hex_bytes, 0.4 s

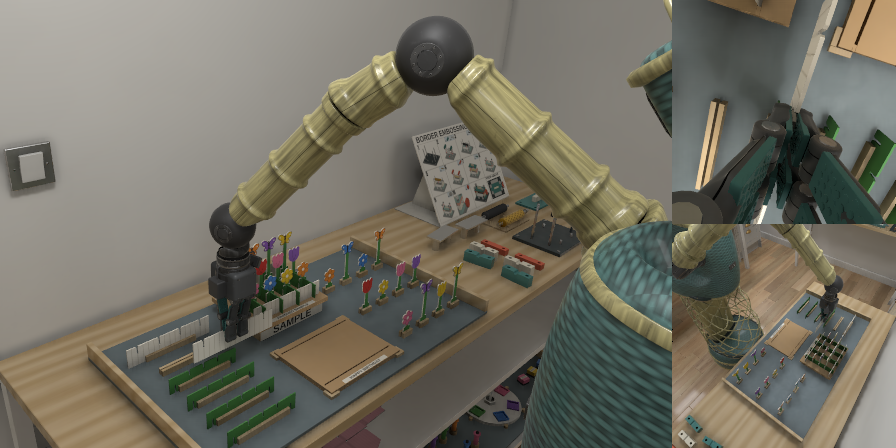R -168 732 1051, 0 100 -1, 71 0 -70, 2. Base. Camera 833, 2 42 91, 100 -5 0

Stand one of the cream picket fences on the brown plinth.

B4EB428027E47D77FBFFF800800800
